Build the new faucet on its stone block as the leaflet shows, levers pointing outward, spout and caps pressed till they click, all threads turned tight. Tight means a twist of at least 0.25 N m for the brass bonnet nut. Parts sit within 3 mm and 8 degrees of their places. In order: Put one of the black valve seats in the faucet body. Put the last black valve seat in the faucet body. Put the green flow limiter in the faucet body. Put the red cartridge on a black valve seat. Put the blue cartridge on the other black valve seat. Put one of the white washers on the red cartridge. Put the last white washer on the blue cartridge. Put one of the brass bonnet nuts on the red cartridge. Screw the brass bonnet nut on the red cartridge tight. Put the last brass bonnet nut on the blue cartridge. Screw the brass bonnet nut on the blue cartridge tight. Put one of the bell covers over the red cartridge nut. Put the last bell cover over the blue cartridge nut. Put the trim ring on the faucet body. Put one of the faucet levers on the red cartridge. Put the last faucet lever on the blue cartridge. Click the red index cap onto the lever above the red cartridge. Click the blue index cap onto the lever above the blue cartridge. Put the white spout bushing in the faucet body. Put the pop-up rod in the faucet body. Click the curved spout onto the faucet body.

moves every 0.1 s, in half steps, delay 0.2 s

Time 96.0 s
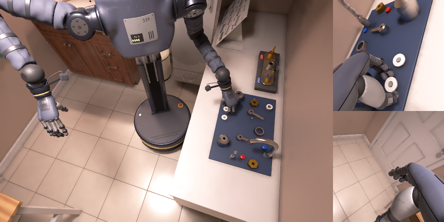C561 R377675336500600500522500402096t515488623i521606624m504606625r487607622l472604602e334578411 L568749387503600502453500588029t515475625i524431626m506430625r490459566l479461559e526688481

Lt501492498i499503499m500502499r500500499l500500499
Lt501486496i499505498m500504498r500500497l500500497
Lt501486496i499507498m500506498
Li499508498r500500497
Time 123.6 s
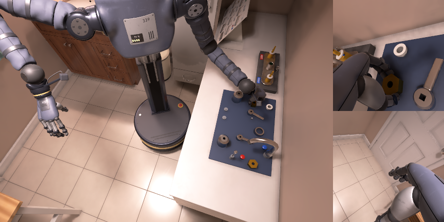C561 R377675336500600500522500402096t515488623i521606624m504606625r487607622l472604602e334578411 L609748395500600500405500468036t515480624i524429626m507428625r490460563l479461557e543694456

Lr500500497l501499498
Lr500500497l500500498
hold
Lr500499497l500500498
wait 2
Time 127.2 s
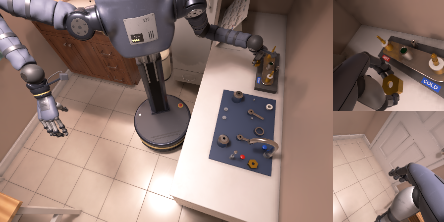C561 R377675336500600500522500402096t515488623i521606624m504606625r487607622l472604602e334578411 L617719450500600499429500430036t515480624i524429626m506428625r490458556l478458551e536685482

L575480566500484498500e550478500
L575478566500486498500
L575478566502486498500t502483497
L571484562502484500500
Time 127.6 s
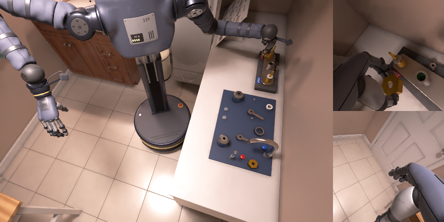C561 R377675336500600500522500402096t515488623i521606624m504606625r487607622l472604602e334578411 L633715464500600499438499422036t514479624i524429626m506428625r490457556l478458551e547680483

L563494555500486500500
L542510536500492498500
L517522517
L502518504
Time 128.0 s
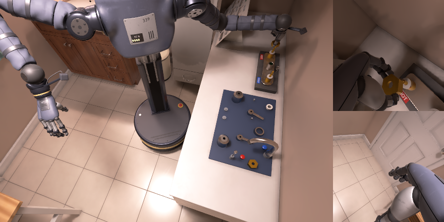C561 R377675336500600500522500402096t515488623i521606624m504606625r487607622l472604602e334578411 L649712478499600499446499416036t514480624i524429626m506428625r490457556l478458551e558675481

hold
Lt503482496
hold
hold
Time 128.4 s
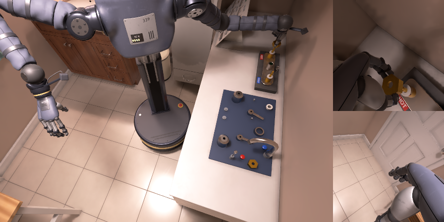C561 R377675336500600500522500402096t515488623i521606624m504606625r487607622l472604602e334578411 L651715480500600500447500415036t514480624i524429626m506428625r490457556l478458551e559675480

L500508500
L500518498
L500530498
L498536500e498504498
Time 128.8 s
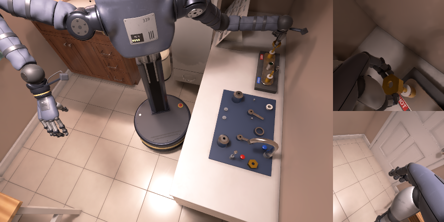C561 R377675336500600500522500402096t515488623i521606624m504606625r487607622l472604602e334578411 L651716480500600500447500415036t515480624i524429626m506428625r490457556l478458551e559675480

L498538500
L498536500
L500530500
L500524500
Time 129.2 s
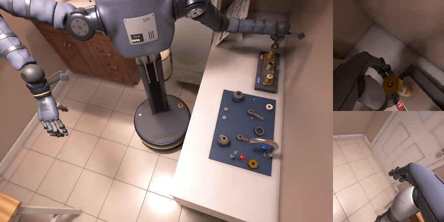C561 R377675336500600500522500402096t515488623i521606624m504606625r487607622l472604602e334578411 L651723480500600500447500415036t515480624i524429626m506428625r490457556l478458551e558676479

L500512500
hold
hold
hold
